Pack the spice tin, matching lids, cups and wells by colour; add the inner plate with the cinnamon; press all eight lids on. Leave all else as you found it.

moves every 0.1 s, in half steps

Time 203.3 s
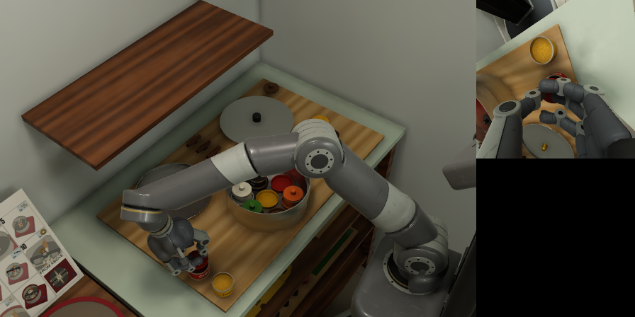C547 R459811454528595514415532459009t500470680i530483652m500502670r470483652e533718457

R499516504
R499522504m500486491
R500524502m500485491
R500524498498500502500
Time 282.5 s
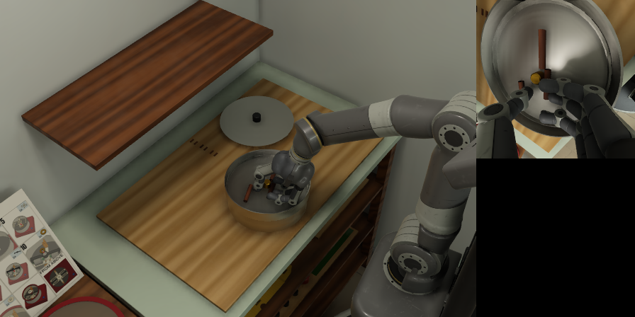C547 R517810505469595510590532471030t500444679i530483652m500497668r470483651e601691444

Rt500493497
hold
hold
R502490500t500499500
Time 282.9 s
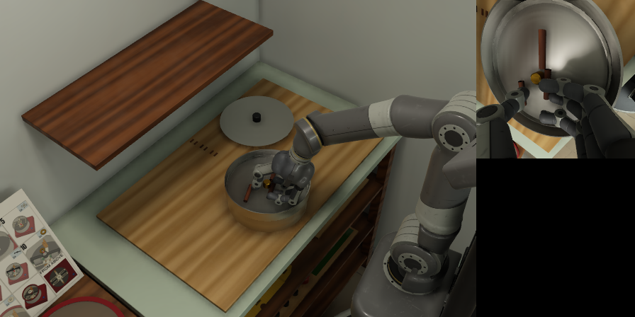C547 R516810505469595510590532471037t500437676i530483652m500498668r470483651e601691444

R505478505500498500500
R508470529500492500500
R506470559500484498500
R501474587498478498500
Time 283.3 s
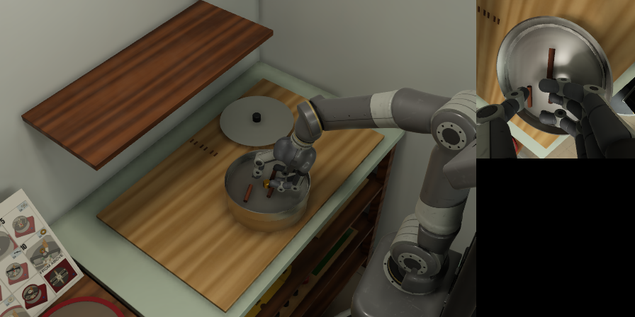C547 R518804514469595507593532479038t500437676i530483652m500498668r470483651e601691445

R503476602498476498500
R505482608500474498500
R502490609500474498500
R500500609500474498500
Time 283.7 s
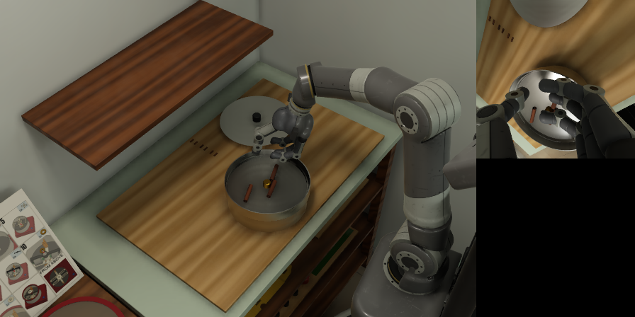C547 R518800538470595500595530498038t500437676i530483652m500498668r470483651e586693458

R503510607502474498500
R503520607502474498500
R501528605502472498500
R499536603502474498500
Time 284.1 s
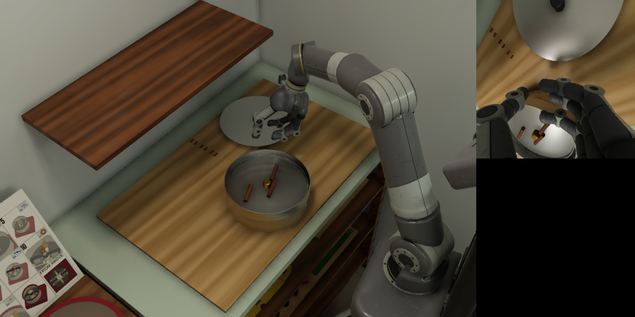C547 R519805561473596494594528518038t500437676i530483652m500498668r470483651e571701477

R499538601502474498500
R496538600502474498500e472564597
R491536602502474498500
R486532597502476498500
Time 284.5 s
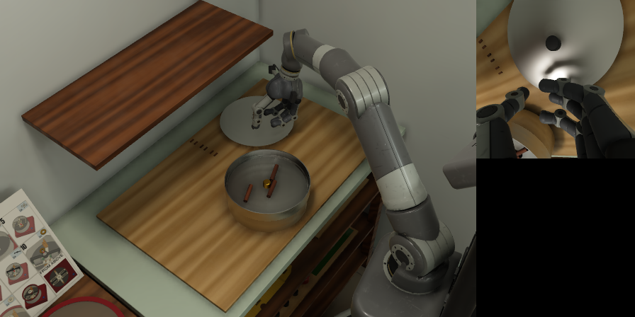C547 R518813584477597489589526537038t500437676i530483652m500498668r470483651e563716499

R479526590504476499500
R475520577504478501500
R474516567502482500500
R476514557502486500500
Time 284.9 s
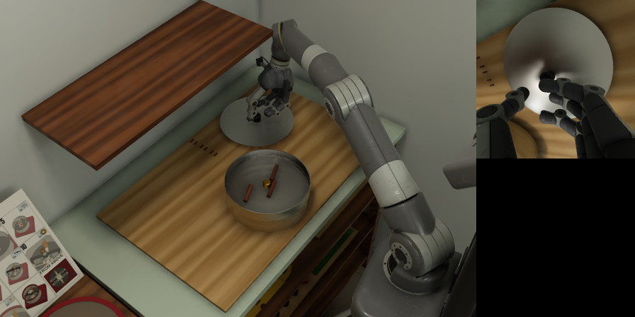C547 R513818599479597486583525549038t500437676i530483652m500498668r470483651e560736516

R480520540502490500500
R489524521502494500500
R495522507
R497520504
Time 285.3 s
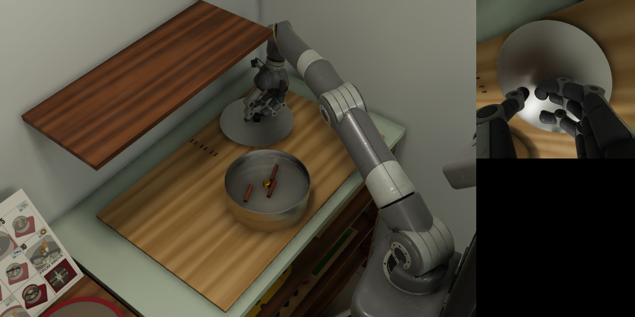C547 R510823604480597486580524554038t500437676i530483652m500498668r470483651e558747522

R500512500
R500506500
hold
hold
hold
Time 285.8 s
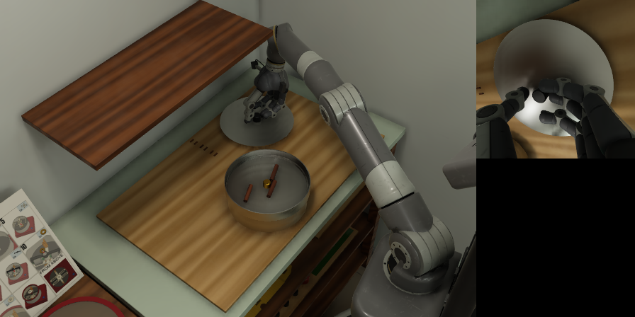C547 R510825605480597486581524554038t500437676i530483652m500498668r470483651e558747522

Rt500514500
Rt500522500
Rt500517502
Rt500514502
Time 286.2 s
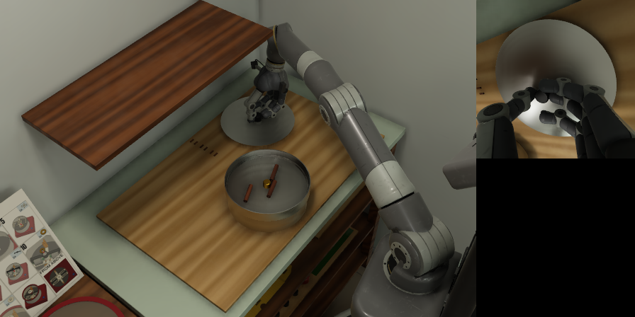C547 R510824604480597486580524554024t500451677i530483652m500499669r470483651e558747522

Rt500511503
Rt500512503m500498500
Rt500514502m500496499
Rt500515500m500493498
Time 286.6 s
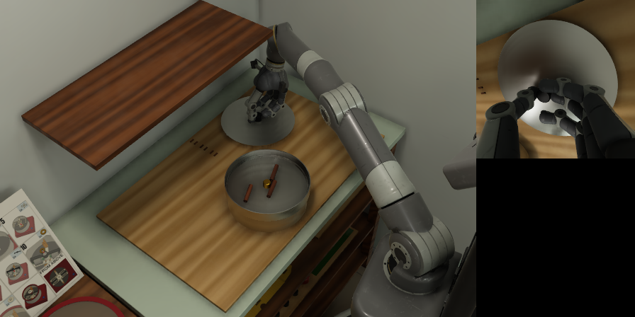C547 R510824604479597486580525554022t500456681i530483652m500501671r470483651e558747522

Rm500490496
Rm500489495
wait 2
R504490501m500495496
R509470495m500493494
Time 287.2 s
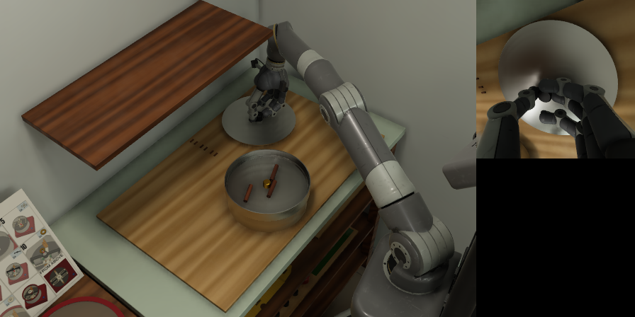C547 R511823604480597486581524554022t500458681i530483652m500503672r470483651e558746522

R518446476m500490493
R530428458m500486492
R540422445m500486492
R543428438500502500500
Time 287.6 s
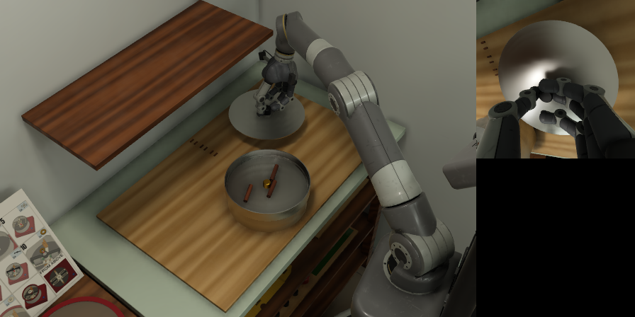C547 R518808595479597487581524554022t500459681i530483652m500504671r470483651e562730513

R535434428
R524438419
R511448409
R502462403
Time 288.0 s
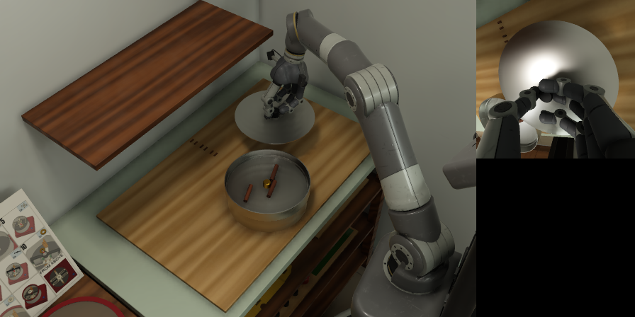C547 R522796576479597488581524553022t500459681i530483652m500504671r470483651e567712495

R492476400
R487486397
R485490397
R487492397
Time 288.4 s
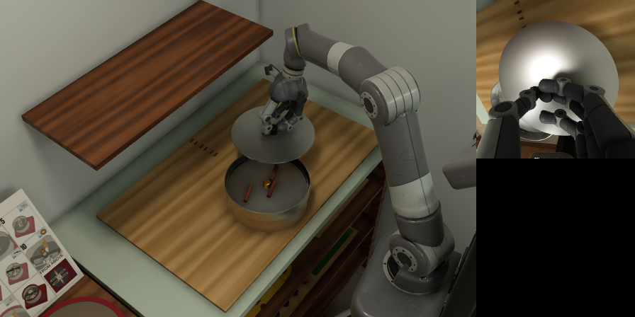C547 R520793556479597487581524553022t500459681i530483652m500504671r470483651e573700478

R487492397
R485494397498498500500
R483496396
R484496399
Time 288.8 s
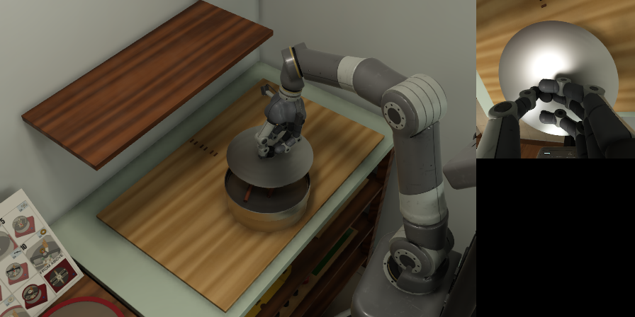C547 R516792530479597487581524554022t500459681i530483652m500504671r470483651e581694463

R488500413
R491504434
R493510463
R498512486
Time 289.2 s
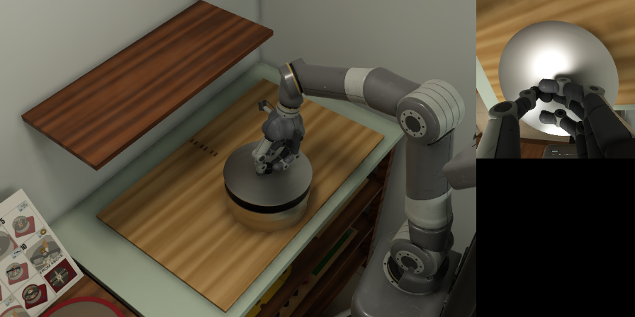C547 R514794518480597487581524554022t500459681i530483652m500504671r470483651e587692455

R500510498
hold
hold
hold
R498510500m500489496
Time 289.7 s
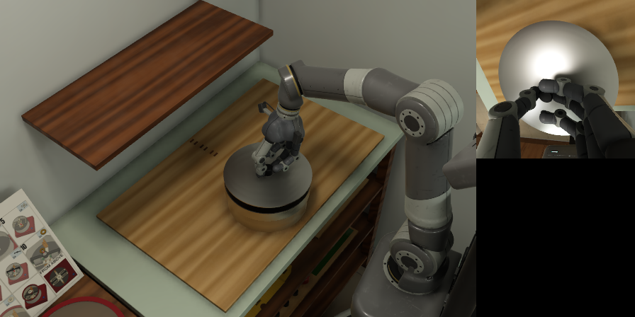C547 R514795518480597487581524554022t500459681i530483652m500504671r470483651e587692456

R496520497502500498500m500488495
R496526497m500487494
R500526500m500485492
R502526502503500496500m500485491
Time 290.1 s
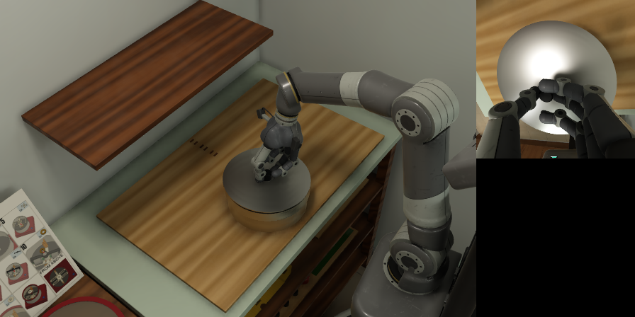C547 R514801518481597488581523554022t500459681i530483652m500504672r470483651e585693457

R502526502505500495500
R502532500505500493500
R502536502505500491500m500494499
R500538502m500492498
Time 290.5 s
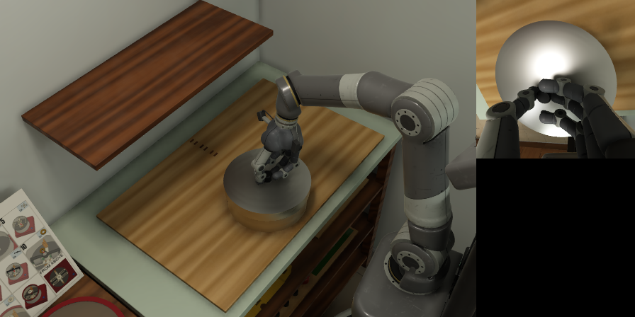C547 R514802518482598490581521555021t500456680i530483652m500501669r470483651e584693457

Rm500490498
hold
Rm500489497
R498536500m500489495
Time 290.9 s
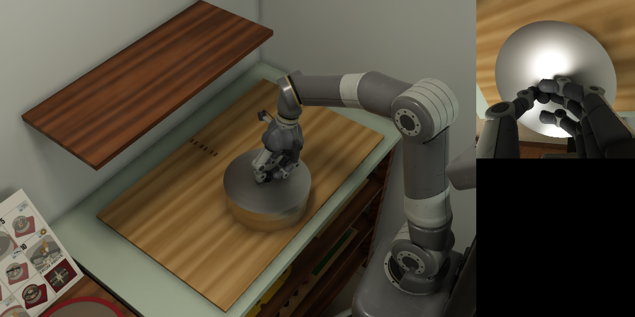C547 R514802518481598489581522555021t500455680i530483652m500499670r470483651e584693458

R498540500
R498544500
hold
hold
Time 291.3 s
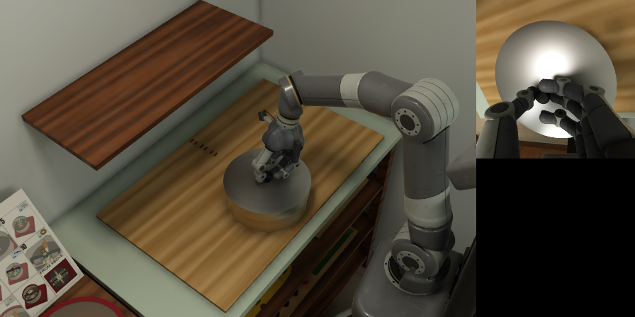C547 R515803518480597489580523555021t500454680i530483652m500499669r470483651e584693458

R496534497506502489500
R496524497503502490500
R494512497503502492500
R494500497503502494500
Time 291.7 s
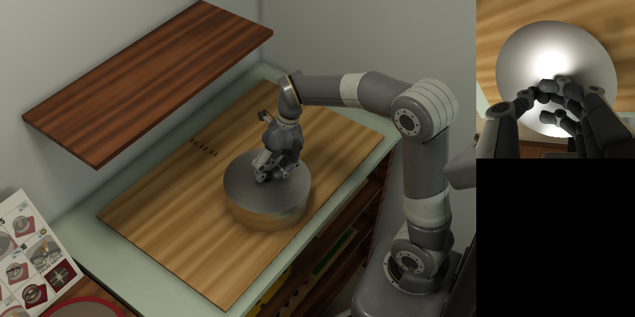C547 R514802518481597488581523555021t500455680i530483652m500500670r470483651e584693457

R494490497500502498500m500498498
R496484497500500500500m500496497
R498486500500500502500m500492494
Rm500486491
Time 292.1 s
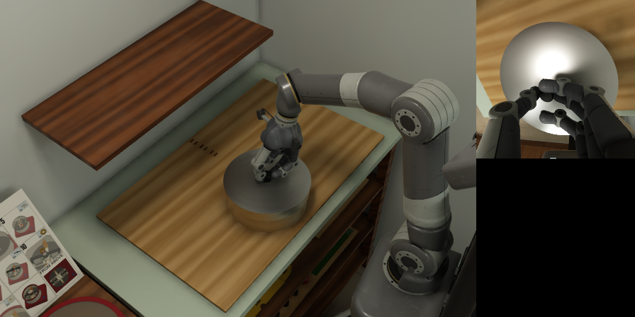C547 R514801518480597488581523555022t500460681i530483652m500505672r470483651e585693457

Rm500485491
hold
Rt500486498m500504501
Rt500475498m500513504
R500494500t500471498m500515505
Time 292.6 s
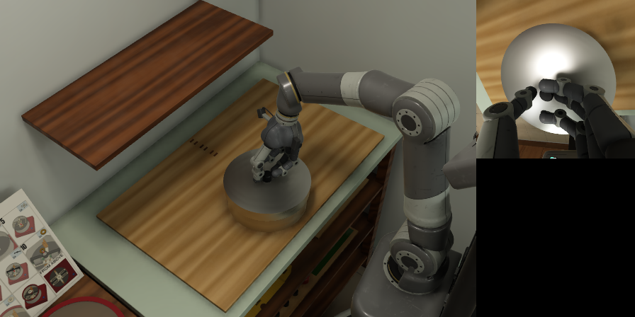C547 R514800518480597488581523554041t500446680i530483652m500511674r470483651e585692457

R500502498t500475496m500516505
Rt500493496m500508503
Rt500505497m500501501
Rt500509499m500501503
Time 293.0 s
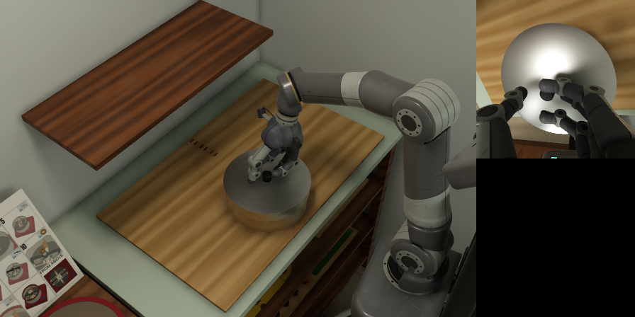C547 R514800518480597488581523554062t500433677i530483652m500519676r470483651e585692457

Rt500507500m500499503
Rm500499502
Rm500501502
Rm500503502
Rm500505501
Rm500507501
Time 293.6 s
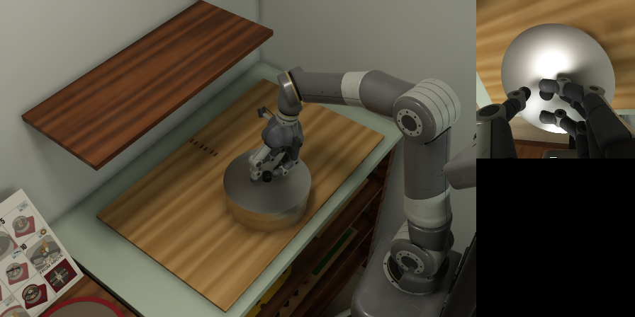C547 R514799518480597488581523554054t500440677i530483652m500517678r470483651e585692457

R498504498m500508500
R498490498m500509500
R500474498
R505456497t500502500m500501500
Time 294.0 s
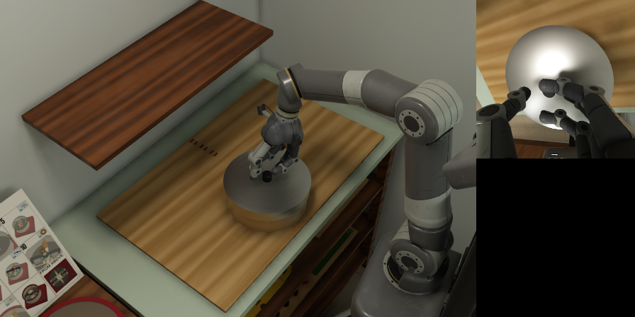C547 R514795517480597488581523554062t500440677i530483652m500526678r470483651e586692456

R511444492m500495500
R521428483t500503499m500494500
R530416476m500495500
R532416472
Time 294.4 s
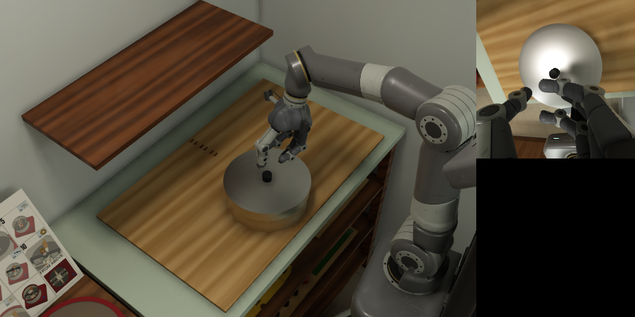C547 R519779513480597488581523554054t500443676i530483652m500520678r470483651e595691449

R530428474
R521454481
R514480490
R507496497
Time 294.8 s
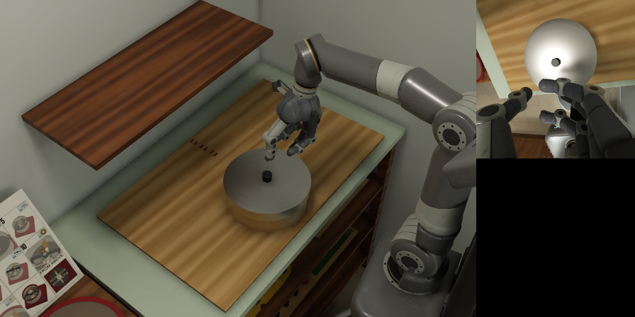C547 R523770510480597488581523554053t500443676i530483652m500519678r470483651e602691444

R502500498
hold
hold
hold
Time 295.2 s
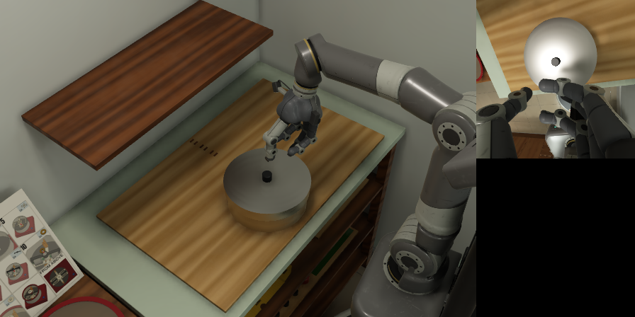C547 R523770510480597488581523554053t500443676i530483652m500519678r470483651e602691444

hold
hold
hold
hold
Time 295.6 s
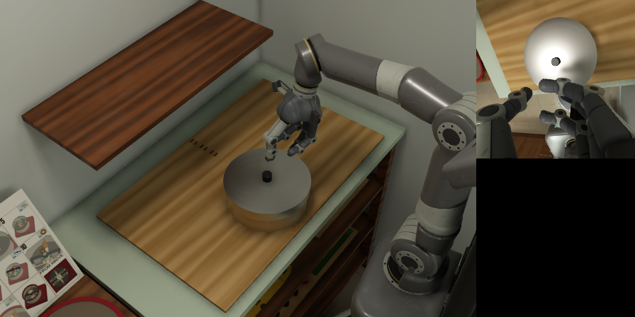C547 R523770510480597488581523554053t500443676i530483652m500519678r470483651e602691444

done
